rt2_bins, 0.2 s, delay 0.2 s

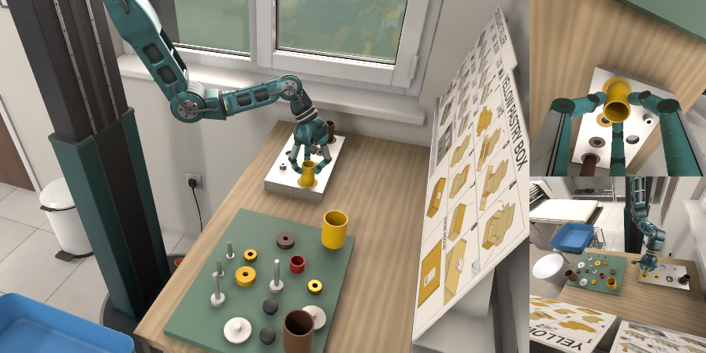R 481 195 102, -1 0 -100, -100 9 1, 38, tips 0 -28 153, 23 13 153, -23 14 153. Base. Camera 793 -720 810, -35 71 -61, 90 44 -1

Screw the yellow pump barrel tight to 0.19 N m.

0 128 128 128 129 128 50 223 128 130 127 125 126 126 130 127 126 128 128 128
